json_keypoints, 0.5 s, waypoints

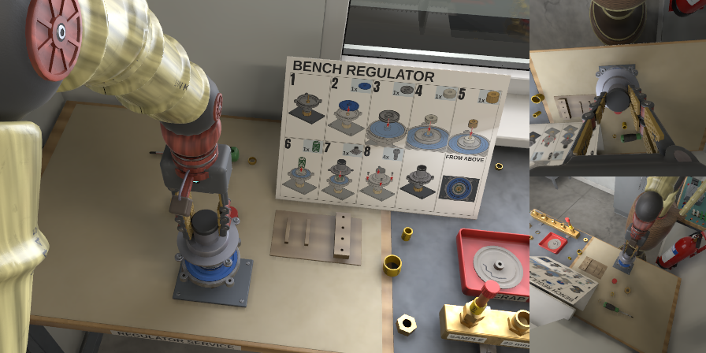R 444 -54 198, 1 0 -100, 7 100 0, 43. Camera -37 -179 950, 61 4 -79, 7 -100 1
{"arm": {"points": [442.4, -53.9, 318.0, 441.5, -85.5, 198.0, 445.8, -22.6, 198.0]}}

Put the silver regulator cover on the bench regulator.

{"arm": {"points": [442.2, -53.3, 310.5, 441.7, -80.4, 190.6, 445.4, -26.7, 190.5]}}
